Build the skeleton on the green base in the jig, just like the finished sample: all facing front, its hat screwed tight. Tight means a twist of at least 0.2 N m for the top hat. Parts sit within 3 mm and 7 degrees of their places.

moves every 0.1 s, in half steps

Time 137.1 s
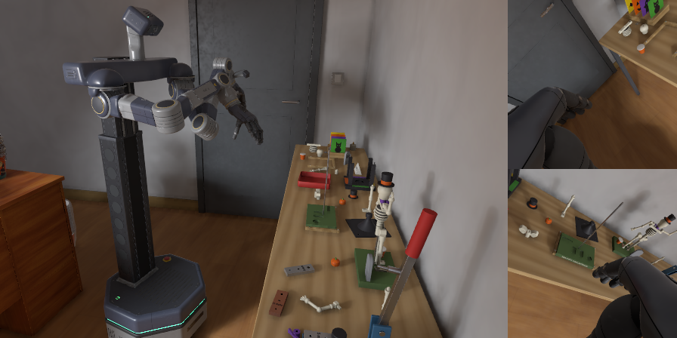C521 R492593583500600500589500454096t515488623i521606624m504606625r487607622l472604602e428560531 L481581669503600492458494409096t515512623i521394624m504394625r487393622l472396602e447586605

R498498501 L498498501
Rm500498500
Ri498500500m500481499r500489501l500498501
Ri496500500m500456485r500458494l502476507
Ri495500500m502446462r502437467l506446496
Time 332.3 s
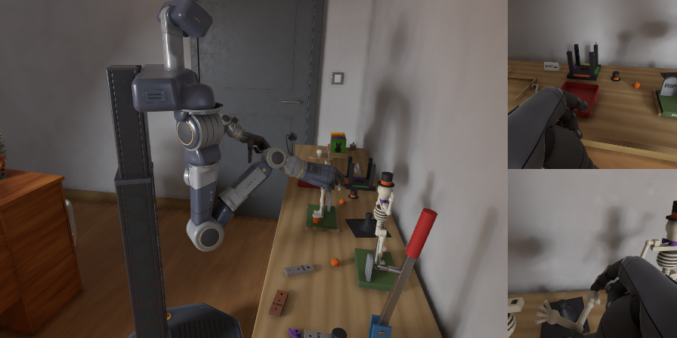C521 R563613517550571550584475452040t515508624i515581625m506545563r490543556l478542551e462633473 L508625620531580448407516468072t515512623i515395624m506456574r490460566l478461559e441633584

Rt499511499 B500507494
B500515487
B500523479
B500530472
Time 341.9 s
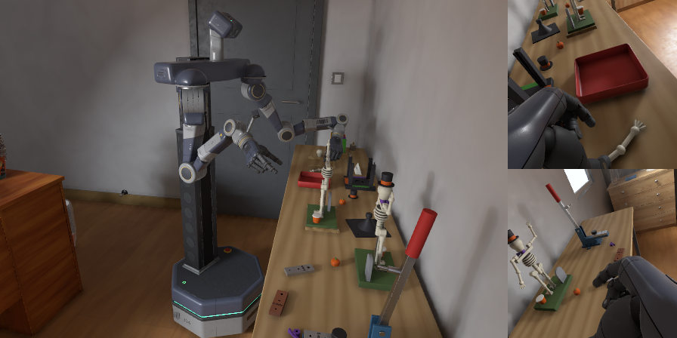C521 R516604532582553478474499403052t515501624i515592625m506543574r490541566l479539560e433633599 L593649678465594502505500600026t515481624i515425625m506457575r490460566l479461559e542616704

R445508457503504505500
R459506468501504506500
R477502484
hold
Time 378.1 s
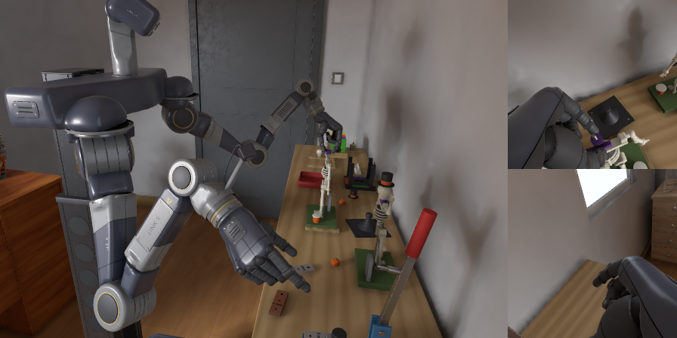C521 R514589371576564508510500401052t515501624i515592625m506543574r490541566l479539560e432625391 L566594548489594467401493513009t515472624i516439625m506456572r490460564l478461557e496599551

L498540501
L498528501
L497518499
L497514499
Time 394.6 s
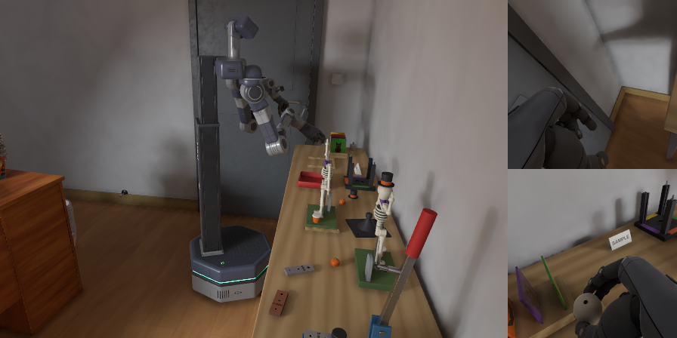C521 R597635737556572540558501418032t515522624i523569626m506569625r491540560l479539554e528627672 L551619826505598482420493440017t514476624i515430626m506457574r490460566l479461560e492629792

R496446478499464498500
R496446478499464498500r499501498l500501498
R496446478500462500500
R496446478500462500500
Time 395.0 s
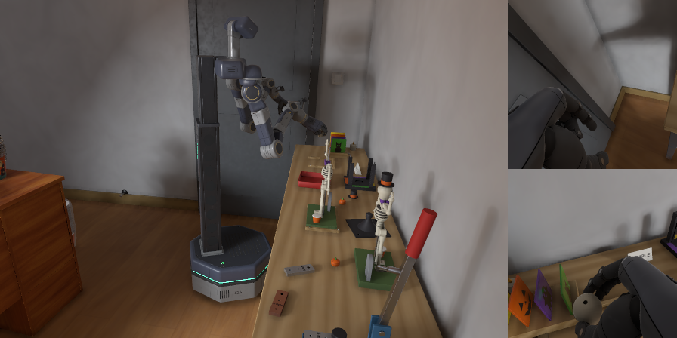C521 R596623733543572554578500438032t515522624i523569626m506568625r490541558l479540552e522629665 L551619826505598482420493440017t514476624i515430626m506457574r490460566l479461560e492629792

R496446478500464500500r500501499l500501499e498498472
R497446479500464500500
R497446479500464500500
R499446478500464500500r500501499l500501499
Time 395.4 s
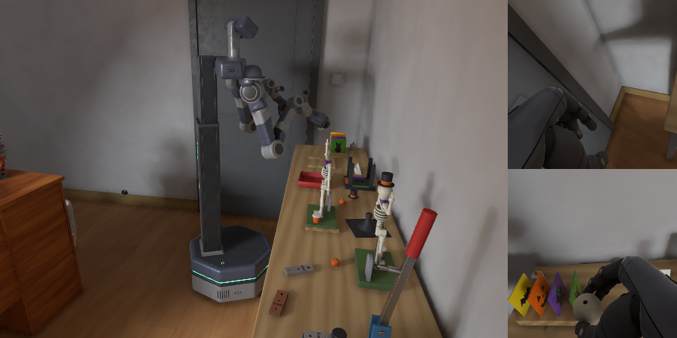C521 R595611729526572564592501462032t515522624i523569626m506568625r490542557l478541551e523628659 L551619826505598482420493440017t514476624i515430626m506457574r490460566l479461560e492629791

R497446479500462500500
R497446479500462500500
R497446479502464499500e543472465
R495446480502464499500e544466462
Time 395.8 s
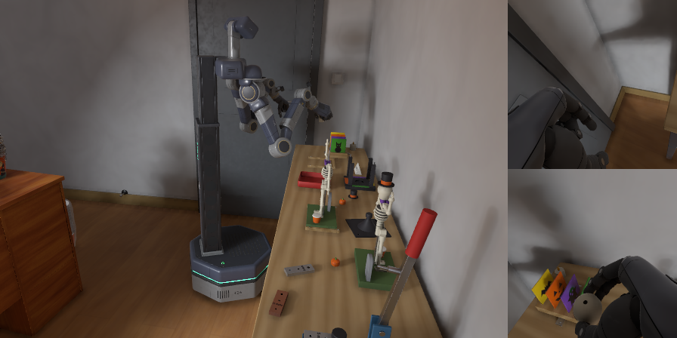C521 R594599725508572569599500489032t515522624i523569626m506568625r490542556l478542551e531623652 L551619826505598482420493440017t514476624i515430626m506457574r490460566l479461560e492629792

R496446482500462500500
R496446482500462500500
R496446482501462502500
R496444482501462502500
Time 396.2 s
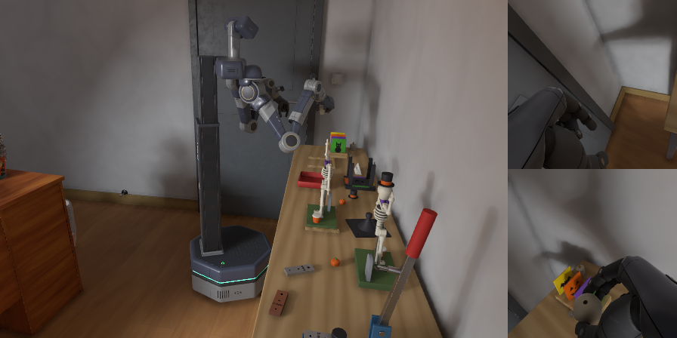C521 R593587721487572568598500518032t515522624i523569626m506568625r490542556l478542551e541614646 L551619826505598482420493440017t514476624i515430626m506457574r490460566l479461560e492629792

R497444484500464500500e543450474
R497446484500464500500e538448474
R497450484501466502500e536452483
R495454485503468501500e532458492
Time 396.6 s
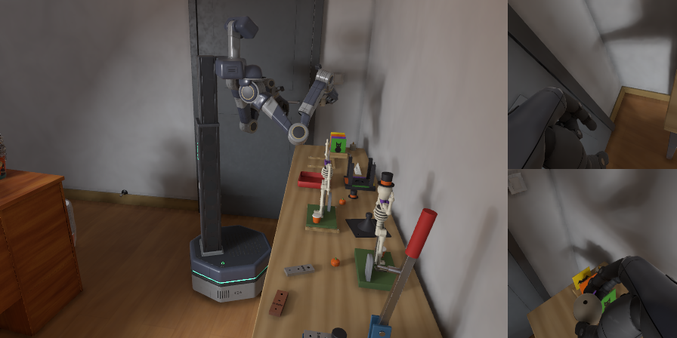C521 R592576717469572562590501543032t515522624i523569626m506568625r490542556l478542551e550603641 L551619826504598482420493440017t514476624i515430626m506457574r490460566l479461560e492629791

R495464489502474499500
R497472493500482500500
R497484497
R497494499500498500500
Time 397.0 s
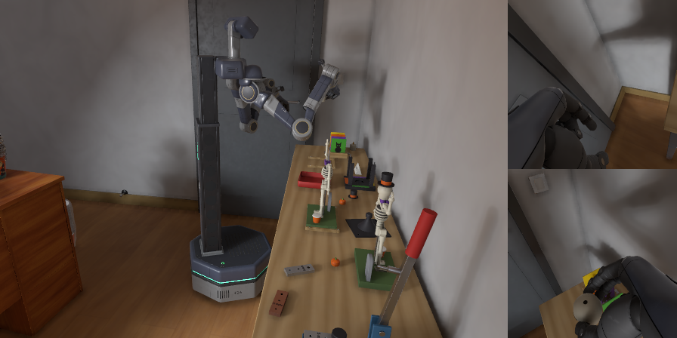C521 R591571715463572559585501553032t515522624i523569626m506568625r490542556l478542551e554597640 L551619826505598482420493440017t514476624i515430626m506457574r490460566l479461560e492629791

hold
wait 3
R496500502
hold
hold
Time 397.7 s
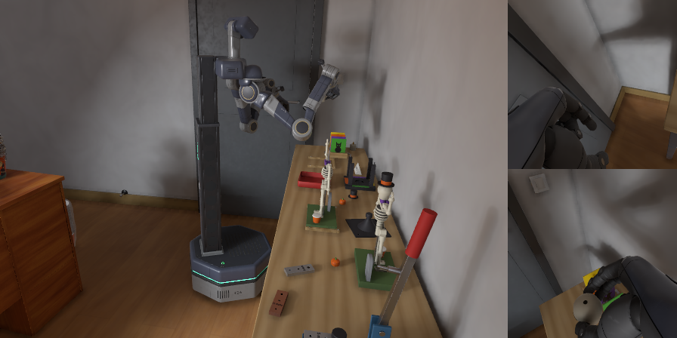C521 R591571716463572558585501553032t515522624i523569626m506568625r490542556l478542551e554598640 L551619826505598482420493440017t514476624i515430626m506457574r490460566l479461560e492629791

hold
R497510499503496501500
R497522499505492502500
R499524498505492502500
R500520500503494501500
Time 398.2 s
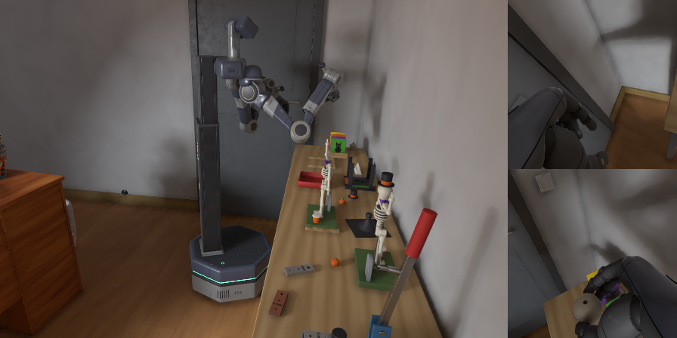C521 R591575716459570559582500557032t515522624i523569626m506568625r490542556l478542551e552601641 L551619826505598482420493440017t514476624i515430626m506457574r490460566l479461560e492629791

hold
R497502499500498500500
hold
hold
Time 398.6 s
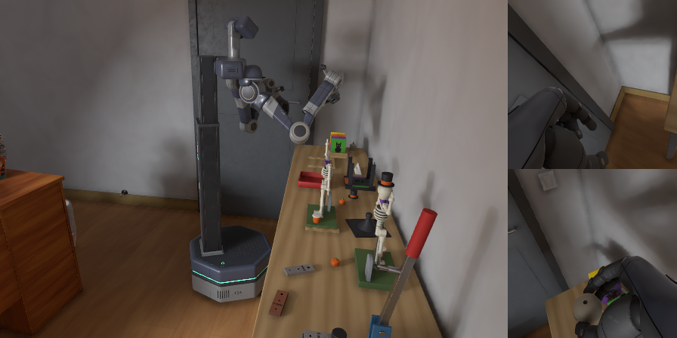C521 R591576716458570558581500559032t515522624i523569626m506568625r490542556l478542551e551602642 L551619826505598482420493440017t514476624i515430626m506457574r490460566l479461560e492629791

hold
B499496498
B498488494
B497479490
R499498489502500499500 B496471486
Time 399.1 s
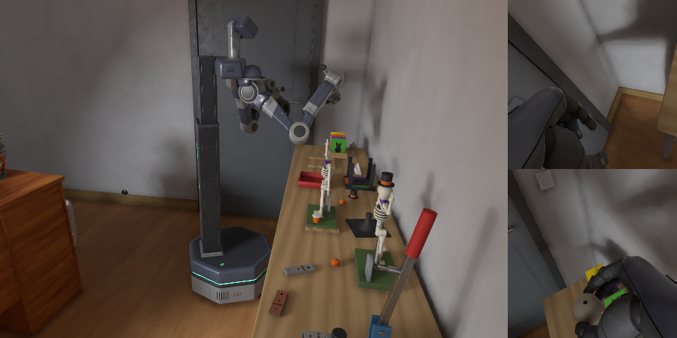C521 R591576710459570558582500557032t515522624i523569626m506568625r490542556l478542551e550602635 L553620821504598481419492441017t514476624i515430626m506457574r490460566l479461560e494629786

B494463483
B492456479
B491450476
B491446473
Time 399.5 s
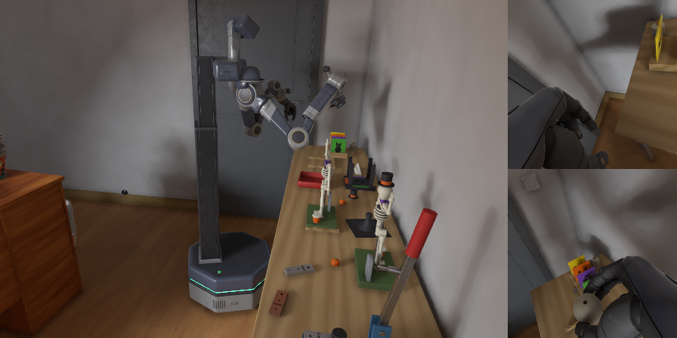C521 R591576682463570561585500552032t515522624i523569626m506568625r490542556l478542551e546602611 L560619795503598481416493447017t514476624i515430626m506457574r490460566l479461560e499629765

B490441472
B489437470
B488434468
B488433467
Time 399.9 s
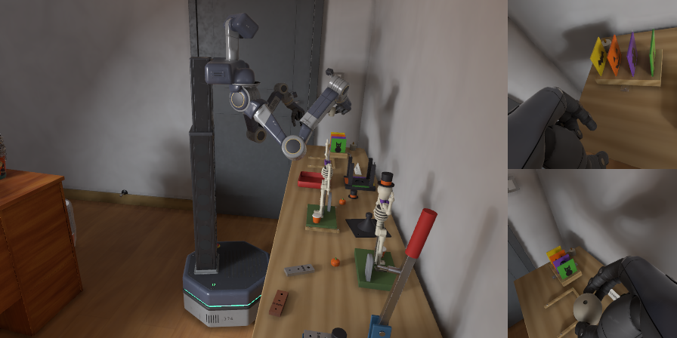C521 R589576642469570565590500544032t515522624i523569626m506568625r490542556l478542551e536602576 L568619758501598481411492455017t514476624i515430626m506457574r490460566l479461560e504629734

B488433467
B488434468
B488435469
B489438470
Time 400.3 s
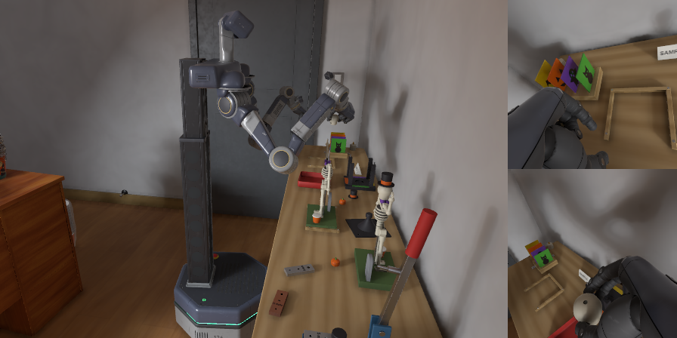C521 R581576600475570568594500535032t515522624i523569626m506568625r490542556l478542551e522602539 L572619717499598482407493464017t514476624i515430626m506457574r490460566l479461560e506629700

B490442471
B491446474
B492451477
B493458480
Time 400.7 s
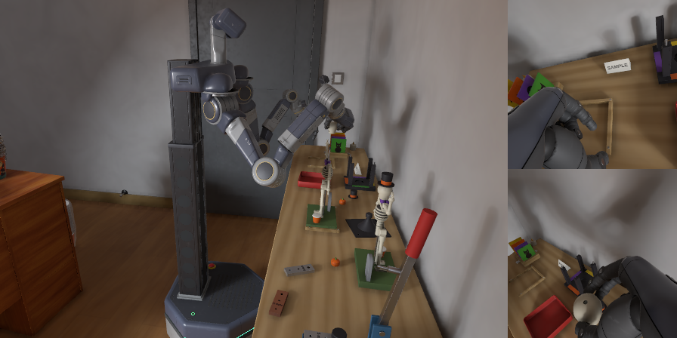C521 R571576565481569569596499527032t515522624i523569626m506568625r490542556l478542551e508602511 L572619683498598482404493471017t514476624i515430626m506457574r490460566l479461560e505629672

B494466483
B495473486
B497481490
B498489495
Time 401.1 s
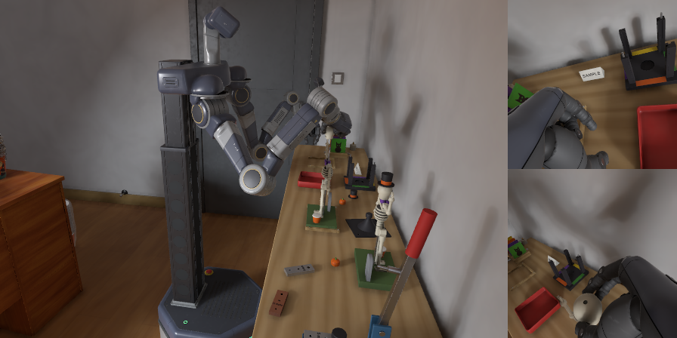C521 R565576548484569570597499523032t515522624i523569626m506568625r490542556l478542551e500602496 L571619666497598482403493476017t514476624i515430626m506457574r490460566l479461560e504629657

hold
hold
hold
hold
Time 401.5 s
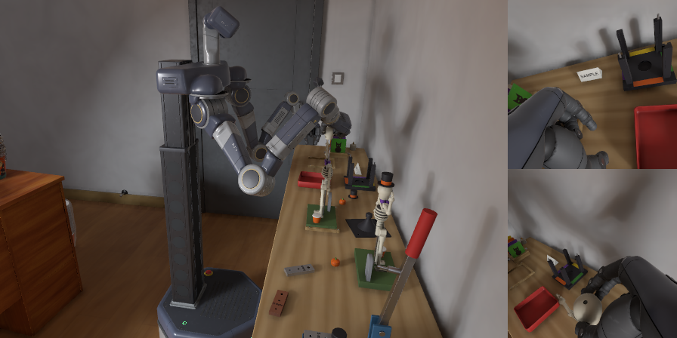C521 R565576548484570570597500522032t515522624i523569626m506568625r490542556l478542551e499602495 L571619666497598482403493476017t514476624i515430626m506457574r490460566l479461560e503629656

hold
R500510491502496499500
R504522489503494501500
R504526494
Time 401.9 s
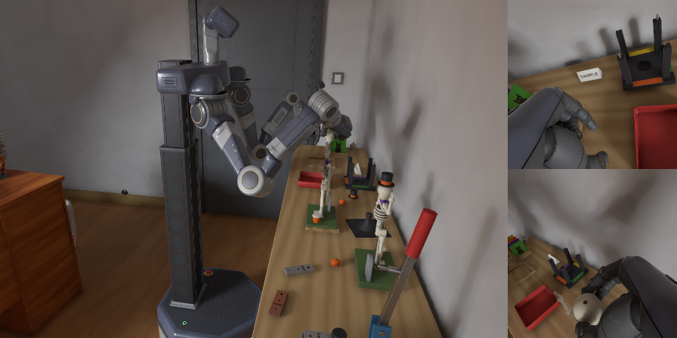C521 R566579547482569570597500525032t515522624i523569626m506568625r490542556l478542551e499603496 L571619665497598482403493476017t514476624i515430626m506457574r490460566l479461560e503629656

R500524500
hold
R497502499
hold
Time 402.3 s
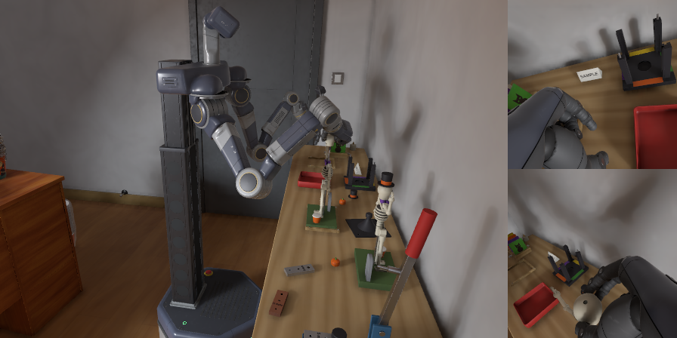C521 R566582546482569570597500525032t515522624i523569626m506568625r490542556l478542551e497605497 L571619665497598482403493476017t514476624i515430626m506457574r490460566l479461560e503629656

hold
hold
R496500502502506499500
R497502503501514497500
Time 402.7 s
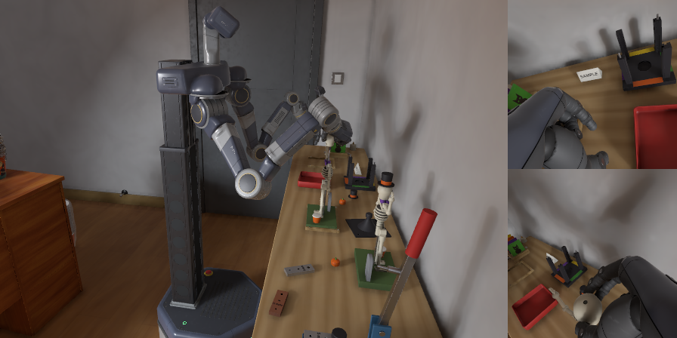C521 R566582547485568571598499522032t515522624i523569626m506568625r490542556l478542551e497605497 L571619665497598482403493476017t514476624i515430626m506457574r490460566l479461560e503629656

R496506502499512498500
R498508501500506500500
R498510501
R498510501
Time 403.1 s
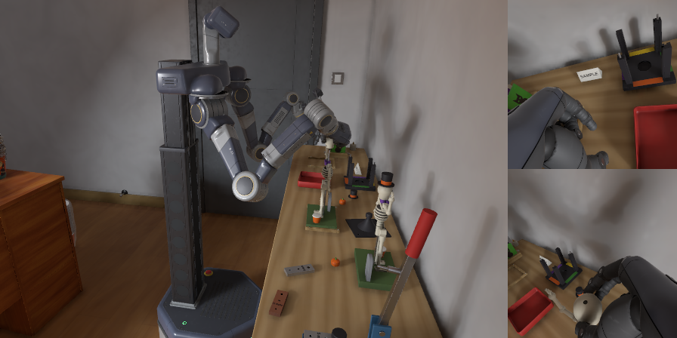C521 R566584547488568572599499517032t515522624i523569626m506568625r490542556l478542551e495608498 L571619665497598482403493476017t514476624i515430626m506457574r490460566l479461560e503629656

R498508501
R498504501
hold
hold
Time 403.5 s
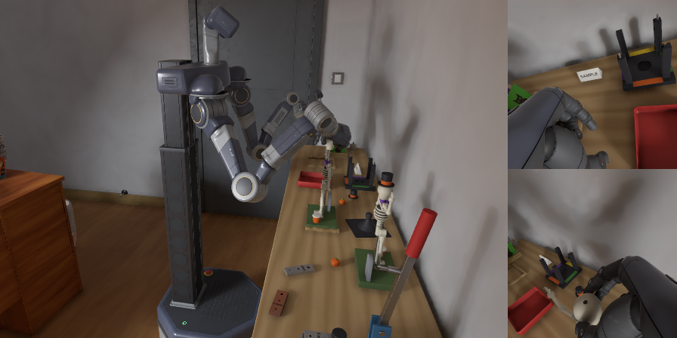C521 R566585547488568572598499517032t515522624i523569626m506568625r490542556l478542551e494609498 L571619665497598482403493476017t514476624i515430626m506457574r490460566l479461560e503629656

R496520502
R498538501
R497538499
R497528499
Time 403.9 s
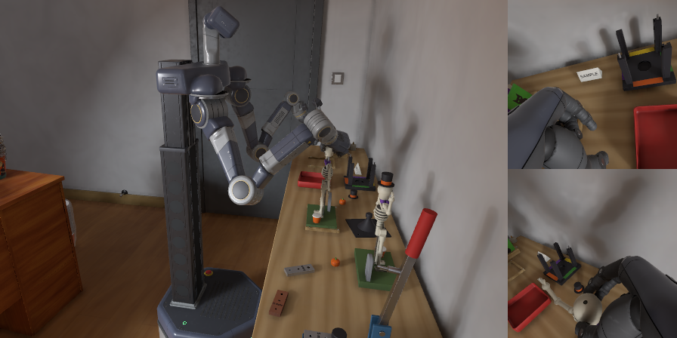C521 R566592547488568572598499517032t515522624i523569626m506568625r490542556l478542551e491612501 L571619665497598482403493476017t514476624i515430626m506457574r490460566l479461560e503629656

R498520501
R498514501
R497512499
R497512499t502511498i500493498m500495499r500501500
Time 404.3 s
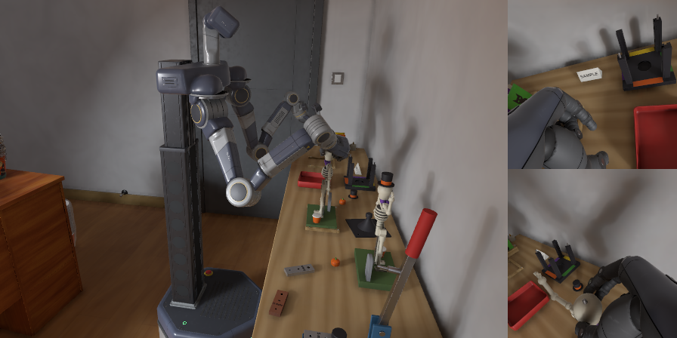C521 R566596547488568572598499517032t515522624i523569626m506568625r490542556l478542551e489615502 L571619665497598482403493476017t514476624i515430626m506457574r490460566l479461560e503629656

R498508501
hold
hold
Rt501509499i499495499m500497499 L507504472502508499500t501504500i500496500
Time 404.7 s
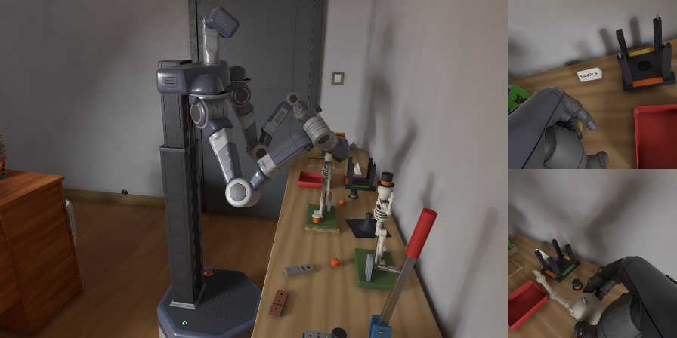C521 R566597547488568572598499517032t516522624i524569625m506568625r490543556l478542551e489615503 L571619665497598482403493476018t514476624i515430626m506457574r490460566l479461560e503629656

Rt500503500i500498500m500499500 L517510442504516498500t501507500i500493500
Rt500499500i500501500m500501500 L522514419505520497500
Rt500498500i500502500m500502500 L526516407506522495500t500503500
R497500499507498501500t500497500i500503500m500503500 L527516402506524495500
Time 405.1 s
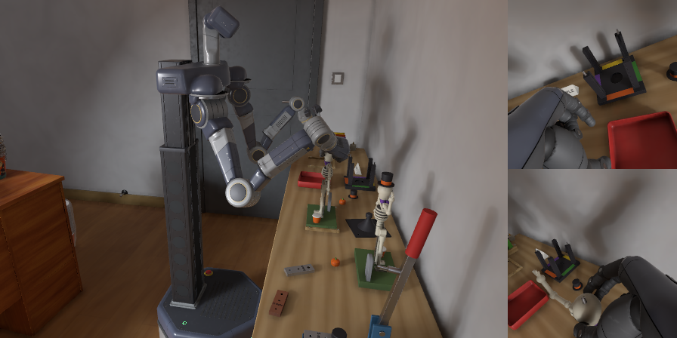C521 R566597547488568572598499518036t516520625i524571626m506570626r490543556l478542551e489615503 L577623646497599487400496492027t515482624i515424626m506457574r490460566l479461560e502629653

R497502499517496503500t500496500i500504500m500504500 L527514402505526496500
R499504498522496505500t500494500i500508500m500509500r500498503l500499504 L527516402505526496500
R501504497528494507500t499496500r500499503l500499503 L528516403507526497500
R501504497528494507500i499504500r500498506l501498505 L528516403507526497500
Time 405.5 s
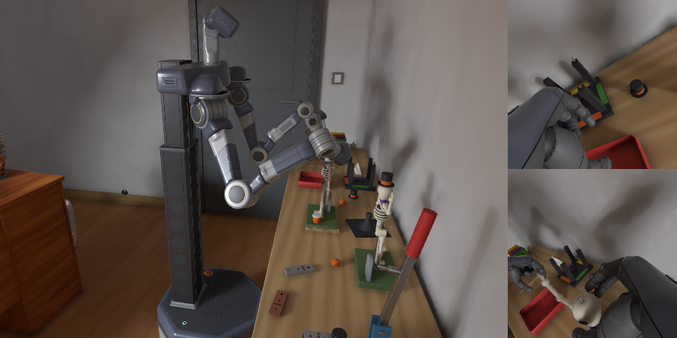C521 R566597547482553583598500521050t516514625i524579626m506579626r490542559l478541554e488617505 L583627625497600493401498512027t515483624i515423626m506457574r490460566l479461560e505629650

R499504498522494505500r500500504l500500503 L530516403505524496500
R497504499517494503500r500500504l500500503 L535522409505524496500
R498502501514496502500r500500502l500500502 L541528422505524496500
Rr500500502 L549536440503520497500
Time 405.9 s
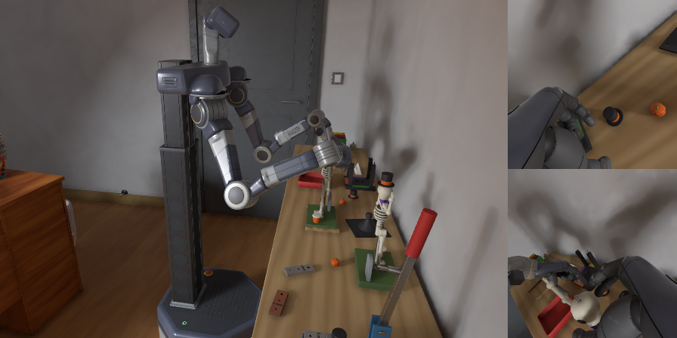C521 R566598546478542588597499525051t515514625i524579626m506579626r490541564l478540558e488618507 L592633606498600498405499530027t515483624i515423626m506457574r490460566l479461560e512626646

R498500501503500501500r500500502l500500501 L557542461503514497500
Rl501500501e498496492 L560544477503512497500
Rr500499501 L560544488501510497500
L552538494501508497500
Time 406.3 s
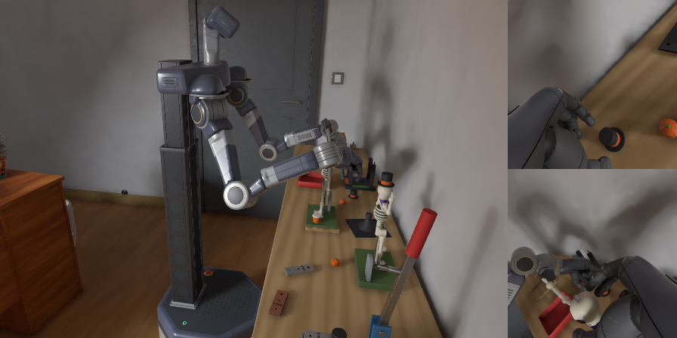C521 R566598546478541588597500525051t515514625i524579626m506579626r490541566l479540559e487618506 L605643600499600500408499539027t515483624i515423626m506457574r490460566l479461560e519622645

Rl500499501 L538528496
L520514500498502496500
hold
hold
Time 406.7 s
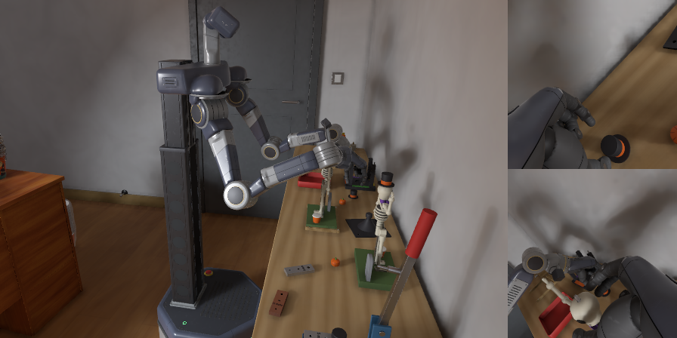C521 R566598546478541588597500525051t515514625i524579626m506579626r490540566l479539559e487618506 L609645600500600500409500540027t515483624i515423626m506457574r490460566l479461560e521621644

L499498503
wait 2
R499498503
L499498503
hold
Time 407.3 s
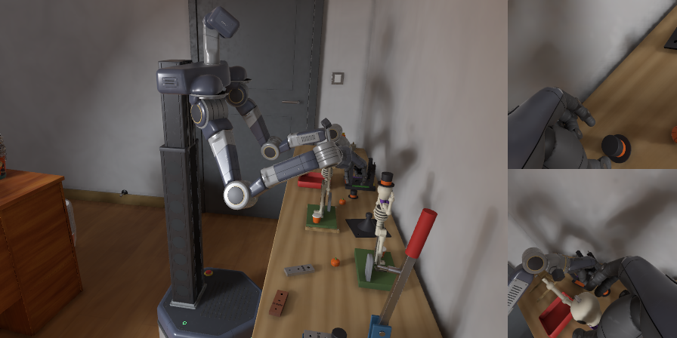C521 R566598546477541588597500525051t515514625i524579626m506579626r490540566l479539559e487618506 L610645600500600500408500540027t515483624i515423626m506457574r490460566l479461560e521621644

hold
hold
Rt500505500i500495500m500495500 L498518501501500502500
R496498502 L497538499
Rt500505500i500494500m500494500 L496540500
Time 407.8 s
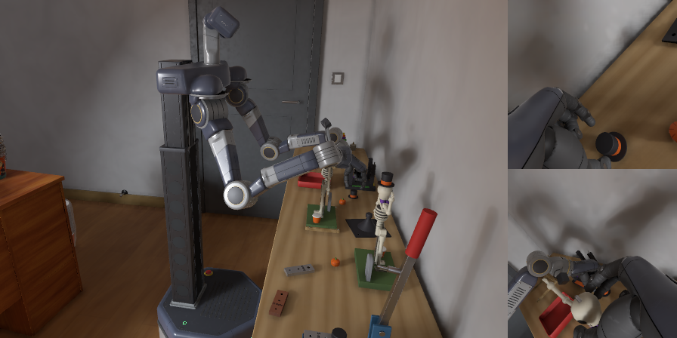C521 R566598547477541588597500525042t515518625i523575626m506575626r490540566l479539559e487618506 L610651600499600500409499540027t515483624i515423626m506457574r490460566l479461560e520621644

Rt500505500i500494500m500494500 L496530502
Rt500505500i500494500m500494500 L498524501
Rt500505500i500494500m500494500 L498520501
Rt500500499i500499500m500494500 L498512501
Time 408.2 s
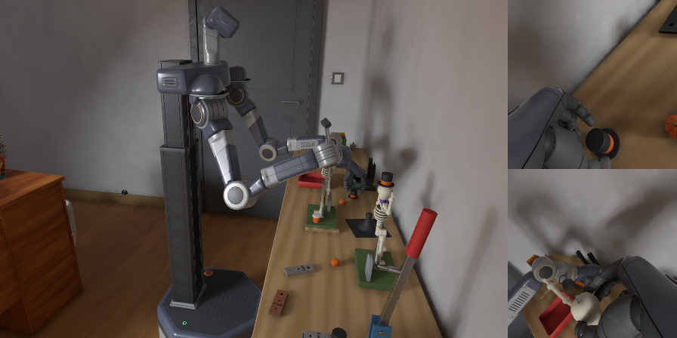C521 R566598547478541588597500525034t515521625i524570626m506568626r490540566l479539559e487618506 L609656600500600500408499540027t515483624i515423626m506457574r490460566l479461560e518623644

Rt500503499i500497499m500499499
Rt501516496i499491497m500494497r500500499l500500499
Rt502529492i498485496m500488495r500500497l501500497
Rt504537487i498481494m499484493
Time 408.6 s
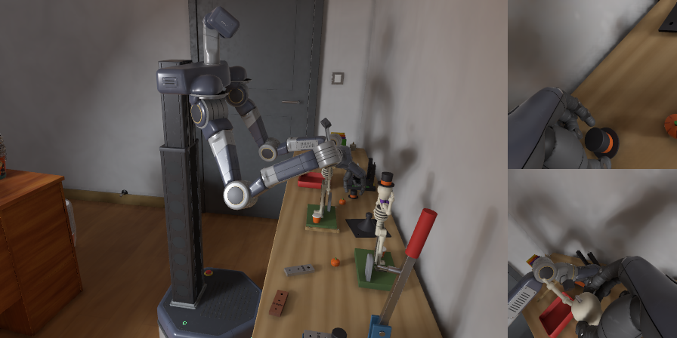C521 R566598547477541588597500525031t515523624i524569625m506567625r490540564l479539557e487618506 L609656600500600500408500540027t515483624i515423626m506457574r490460566l479461560e518623644

R498498501r500500497l501501497
Ri497481494r500500497 Lt500494500i500505500
Rl500500498 L498500501
Rr500500497l500500498 L498502501t500494500i500505500
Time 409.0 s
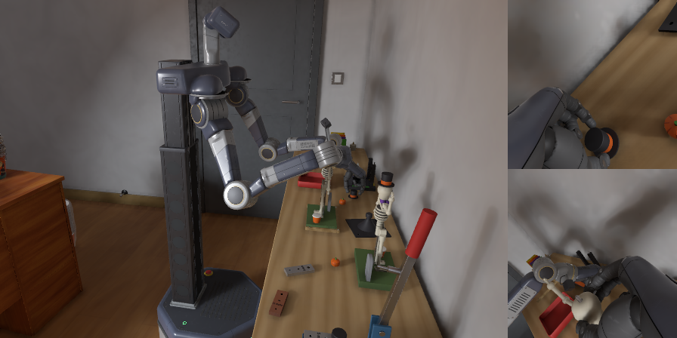C521 R566598547477541588597500525030t515524624i524569625m505567625r491540561l479540555e487618506 L609656600500600500408500540020t515478625i515428626m506457574r490460566l479461560e518623644

Lt500495500i500506500
Rr500501497l500501498 Lt500496500i500506500
Lt500496500i500506500
Lt500495500i500506500
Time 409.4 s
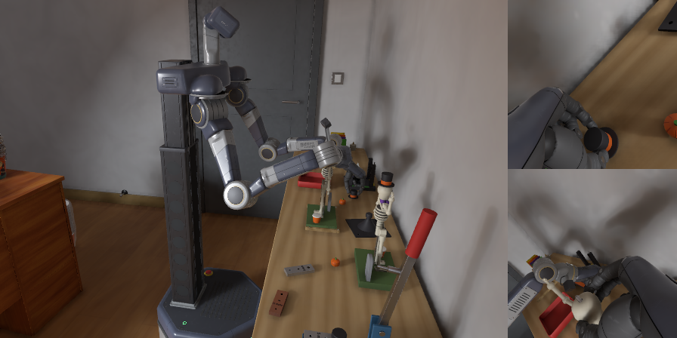C521 R566598547477541588597500525030t515524624i524569625m505567625r491541558l479540552e487618506 L609657600500600500408499540014t515474625i515433626m506457574r490460566l479461560e518623644

Rr499501499l500501499 Lt500497499i500504499
L498490501t500493498i501508498m500500498r500500498l500500498
L498476501t501488496i502512496m500500497r500500497
Rr500501499l500501499 L498466501t501488497m500500497l501500497
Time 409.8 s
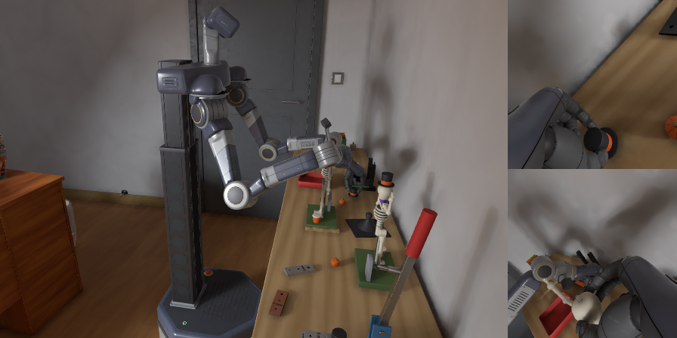C521 R566598547477541588597500525030t515524624i524569625m505567625r490542557l478541552e487618506 L609654600500600500408499540012t515473624i516435625m506456572r490460564l479461558e518622644

L498466501t501487497i501512497m500500497r500500497
L499476503m500500497r500500497l501500498
Lm500500497r500500497l500500498
L498498501
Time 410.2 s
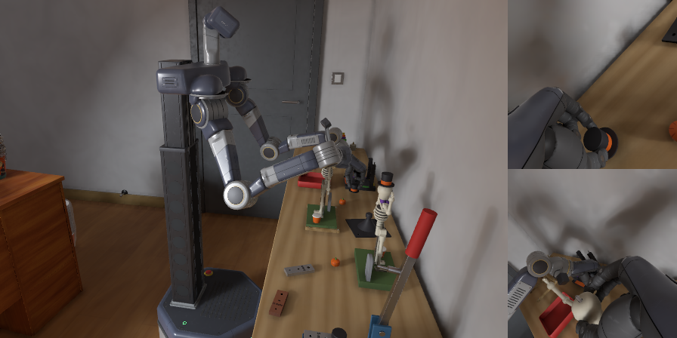C521 R566598547477541588597500525030t515524624i524569625m505567625r490542556l478542551e487618506 L609650600500600500408500540012t515472624i515434626m506456568r491460560l479461555e520622644

Lm500500497r500500497l500500498
hold
Lm500500497r499499498l500499498
L499494498
L500470491m500499498r500499499l500499498
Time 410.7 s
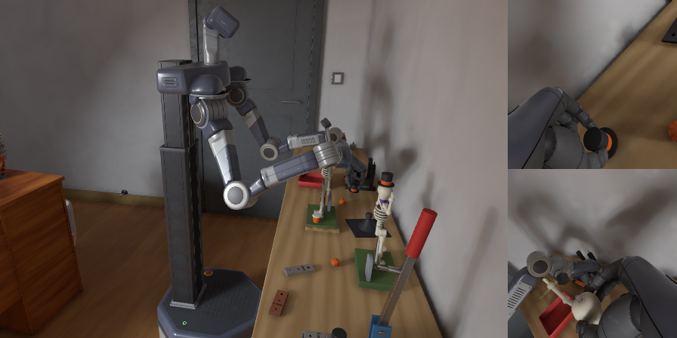C521 R566598547477541588597500525030t515524624i524569625m505567625r490542556l478542551e487618506 L610649600500600500408499540012t515472624i515434626m506456565r490460558l479460553e520621644

L500444480e527482496
L498422472m500499499r500499499l500499499e536474492
L496412467500498500500e541468483
L488408459498498501500
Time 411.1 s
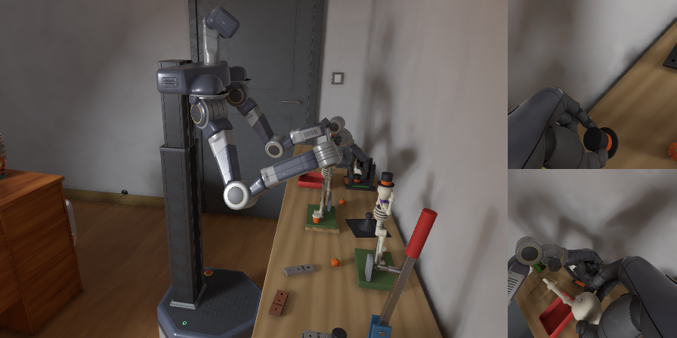C521 R566598547477541588597500525030t515524624i524569625m505567625r490542556l478542551e487618506 L610634594500600500408500540013t515472624i515434626m506455563r490459557l478459551e527617642

L480412456498496501500t500488497r499499499
L469418451500496500500
L459422448500496500500
L454426448500494500500
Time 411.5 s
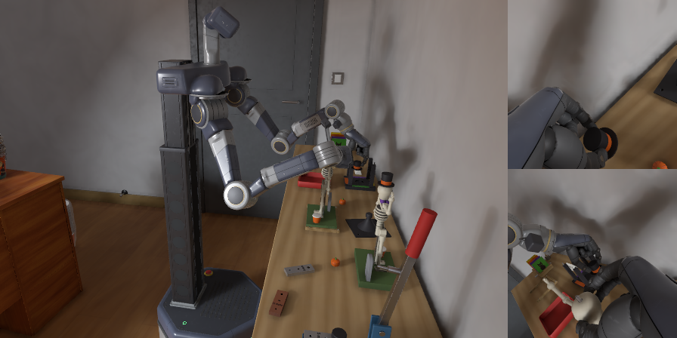C521 R566598547477541588597500525030t515524624i524569625m505567625r490542556l478542551e487618506 L603616583500600500407500537013t515472624i515434626m506455563r490458556l478458551e533610635

L452428447500494500500
L452428447498496501500
L452428447498494501500
L452428447500494500500
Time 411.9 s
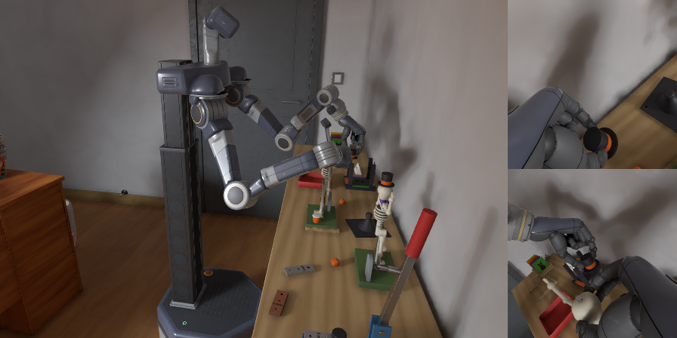C521 R566598547477541588597500525030t515524624i524569625m505567625r490542556l478542551e487618506 L593600571500600499405500532013t515472624i515434626m506455563r489458556l478458551e537603626

L449432446500496500500
L443438447498496501500
L436444446498496501500
L432454448500496500500
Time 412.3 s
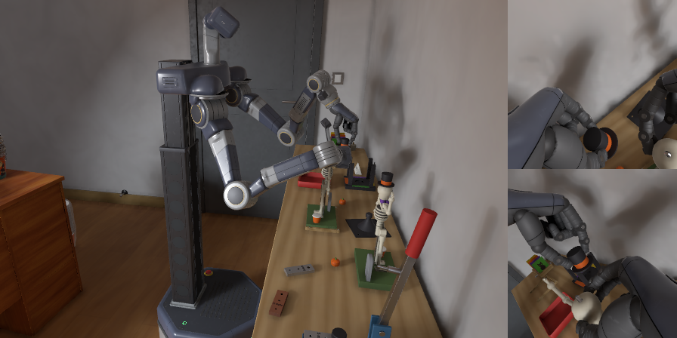C521 R566598547477541588597500525030t515524624i524569625m505567625r490542556l478542551e487618506 L581586559500600498404500529013t515472624i515434626m506455563r489458556l478458551e538594614

L432464452500496500500
L442474460e495474469
L455478468e525458506
L469496481500498500500e538458531
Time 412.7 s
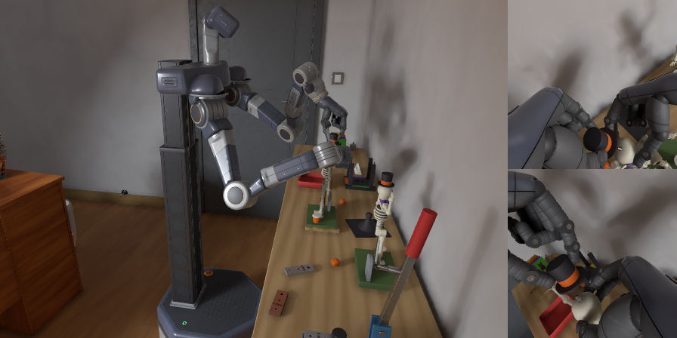C521 R566598547478541588597500525030t515524624i524569625m505567625r490542556l478542551e487618506 L568580549500600498404501528013t515472624i515434626m506455563r489458556l478458551e539586609

L485516496e521486528
L493518499e504506514
hold
hold
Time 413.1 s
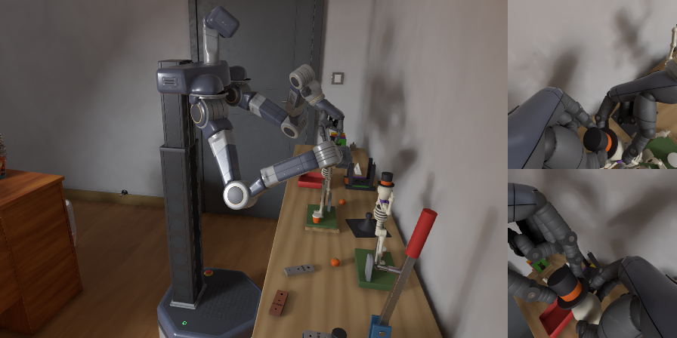C521 R566598547477541588597500525030t515524624i524569625m505567625r490542556l478542551e487618506 L566582547500600498404501526013t515472624i515434626m506455563r489458556l478458551e541585612

hold
L499500503
L499504503498500501500
L497508503
L497506503
